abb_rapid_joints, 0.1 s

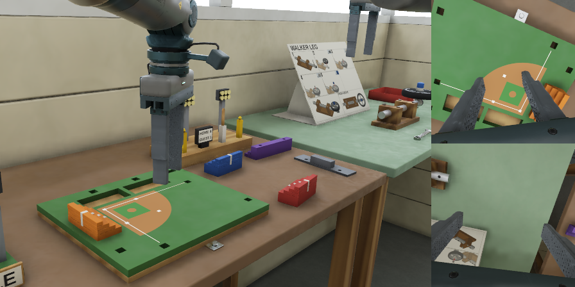R joints 82 79 -66 113 -85 106 -146, 472 -500 266, 0 0 -100, 0 100 0, 128. L joints 93 60 -106 126 -97 78 -88, 474 308 103, 0 0 -100, -43 90 0, 60. Torso joints 718. Base. Camera -19 803 367, 59 -75 -29, -78 -63 4
T_ROB_R: MoveAbsJ [82.1,78.8,-65.6,112.5,-84.9,105.9,-145.9], vmax, fine, tool0;
T_ROB_R: g_MoveTo 128.0;
T_ROB_L: MoveAbsJ [92.6,60.4,-105.8,126.4,-97.5,78.4,-87.8], vmax, fine, tool0;
T_ROB_L: g_MoveTo 60.4;
Set_torso [717.8];
Set_base [0.0,0.0,0.0];

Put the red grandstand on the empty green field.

T_ROB_R: MoveAbsJ [82.3,78.8,-65.6,112.5,-84.8,106.1,-145.9], vmax, fine, tool0;
T_ROB_L: MoveAbsJ [91.4,52.7,-104.9,132.6,-99.0,79.2,-56.4], vmax, fine, tool0;
Set_torso [716.9];
